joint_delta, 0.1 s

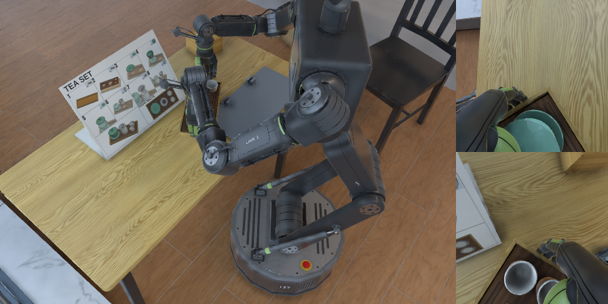R joints 20 44 -24 109 52 -104 125, 410 -259 120, 4 64 -77, -5 -77 -64, 96, tips 15 -25 116, 21 118 116, 4 120 117, -13 119 114, -28 115 94. L joints 47 4 -67 89 45 -102 166, 408 -87 113, 6 -63 -78, 7 -77 63, 96, tips 15 24 116, 21 -118 116, 4 -119 117, -12 -119 114, -28 -116 93. Torso joints 450. Base. Camera 215 892 1158, 4 -62 -78, -100 -9 1

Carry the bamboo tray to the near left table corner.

R495490504501514511505500t500500500i499492504m499477505r501490504l500501498 L495493505502501519504500t500500500i500508503m500523505r500510504l500500500 B499506508
